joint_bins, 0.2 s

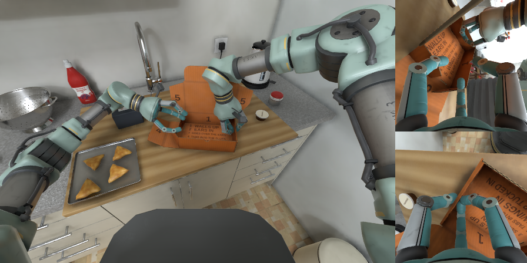R joints 111 10 -129 84 -98 92 130, 533 -135 77, -3 -32 -95, 9 94 -32, 3, tips 0 -16 143, 5 3 140, -5 3 140. L joints 61 33 -56 73 -77 88 -100, 544 63 119, -16 -92 -34, -4 -34 94, 54, tips 0 34 147, 30 -18 147, -31 -19 147. Torso joints 402. Base. Head 0 47. Camera 103 2 527, 68 0 -73, 0 -100 0

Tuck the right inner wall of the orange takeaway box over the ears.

126 126 127 126 127 129 129 12 128 128 128 128 128 128 128 128 128 128 128 128 129 128 128 129 95 128 128 128 127 129 127 129 129 127 128 128 128 128 128 128
